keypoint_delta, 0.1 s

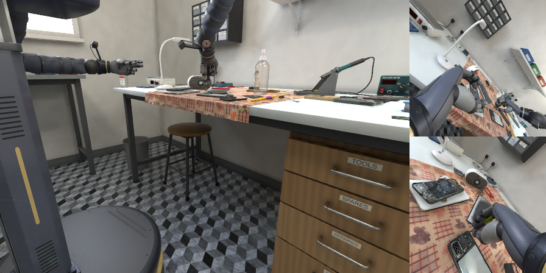R 5 40 998, 2 98 19, 10 -19 98, 3, tips 14 38 124, 24 56 125, 6 55 124, -10 42 56, -22 42 51. L -338 -49 1103, 95 0 -33, -33 0 -95, 35, tips 15 -22 124, 24 -72 125, 6 -72 125, -10 -40 66, -22 -39 59. Base. Camera 856, 0 29 96, 100 0 0

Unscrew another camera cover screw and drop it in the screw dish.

R506510500494499502487501493t502516494i498490496m500495498r500499500l500500500 L501501501502499505499500497t500500500i500500500m500500500r500500500l500500499 B500500500
